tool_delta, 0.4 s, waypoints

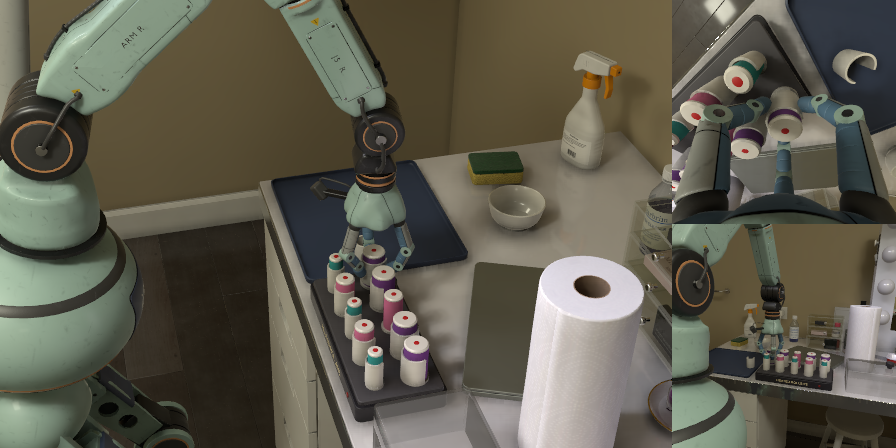R 56 1025 1321, 0 100 0, 77 0 63, 35, tips 0 -25 146, 22 13 146, -23 13 146. Base. Camera 1101, 0 58 81, 100 0 0

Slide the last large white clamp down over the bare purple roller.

R501500505500500500486t500502499i497498499m503499499 B500500500
